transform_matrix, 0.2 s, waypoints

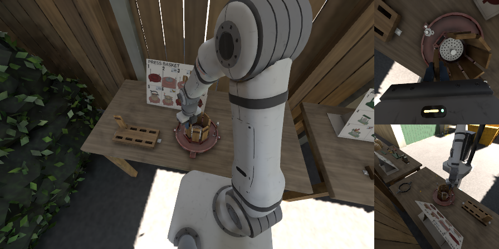R 393 248 157, 0 1 -100, 74 -68 0, 13. Base. Camera -7 166 784, 54 12 -83, 22 -98 0
matrix: 0.678 0.735 0.002 0.393 0.735 -0.678 0.009 0.248 0.008 -0.004 -1.000 0.157; gripper: 0.013
base: 0.000 0.000 0.000

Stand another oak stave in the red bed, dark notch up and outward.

matrix: 0.678 0.735 0.002 0.393 0.735 -0.678 0.009 0.248 0.008 -0.004 -1.000 0.147; gripper: 0.000
